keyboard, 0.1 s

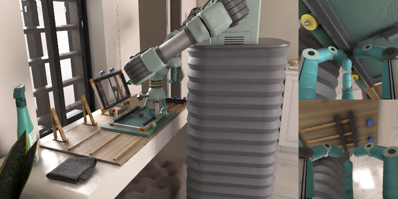R 135 367 1579, 0 100 0, 93 0 37, 24, tips 0 -20 133, 17 10 133, -17 10 132. L 21 462 1264, 0 100 0, -90 0 43, 8, tips 0 18 133, 8 -6 130, -5 -6 132. Base. Camera 504, -1 28 96, 100 3 0

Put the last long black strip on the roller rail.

R> x1 L> x8 thumb 0 -1 -1 index 1 1 0
